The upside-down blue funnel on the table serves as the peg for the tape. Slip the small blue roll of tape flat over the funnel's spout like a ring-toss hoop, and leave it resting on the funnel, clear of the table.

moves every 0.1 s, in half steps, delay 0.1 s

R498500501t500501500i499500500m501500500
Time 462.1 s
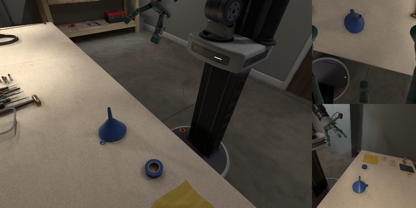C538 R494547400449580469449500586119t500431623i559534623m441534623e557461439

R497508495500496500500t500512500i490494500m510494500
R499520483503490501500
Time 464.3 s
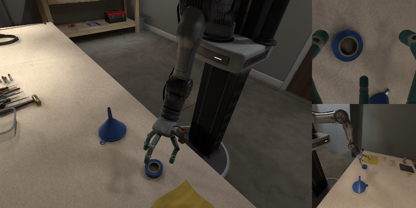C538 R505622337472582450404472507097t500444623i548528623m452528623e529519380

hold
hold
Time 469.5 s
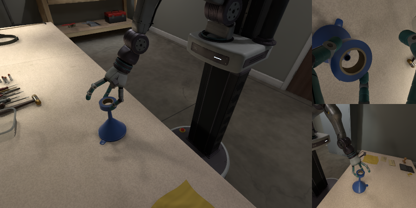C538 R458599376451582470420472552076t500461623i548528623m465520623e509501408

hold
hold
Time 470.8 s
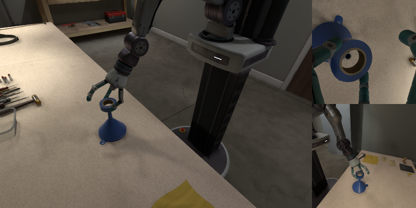C538 R458602377451582470420471553076t500461623i548528623m465520623e507503408

R501554502
R501556502
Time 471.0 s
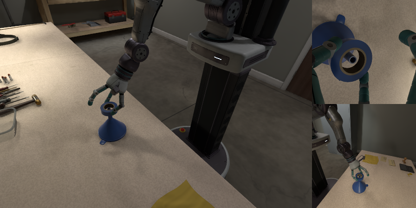C538 R458607377451582470420471553076t500461623i548528623m465520623e506507407

R501550502
R502542504
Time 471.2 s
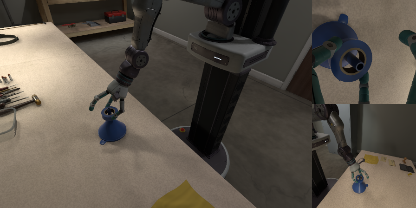C538 R458613377451582470420472553076t500461623i548528623m465520623e504512406

R502528504
R501518502
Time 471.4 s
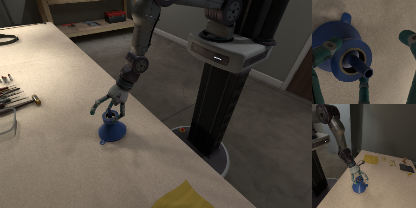C538 R459617377451582470420472553076t500461623i548528623m465520623e503516406

R501508502
hold
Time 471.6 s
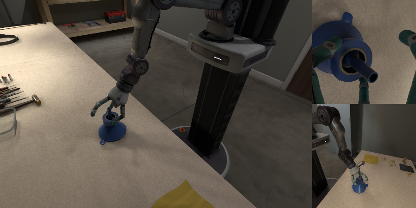C538 R458619377451582470420471553076t500462623i548528623m465520623e503518405

hold
Rt500499500m501499500
Rt500500499m500500501
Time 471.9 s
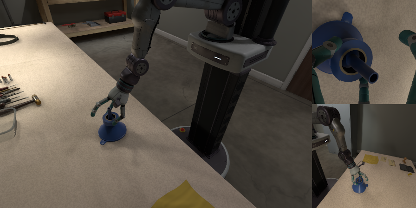C538 R459619377451582470420471553076t500461623i548528623m465520623e503518405

Rt500498500i502501500m498501500
Rt500497500i504502500m497502500
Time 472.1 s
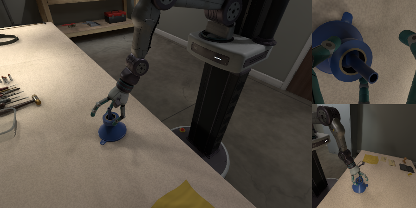C538 R459619377451582470420471553078t500460623i548528623m464521623e503518405

Rt500485500i509505500m489506499
Rt500483500m487507500
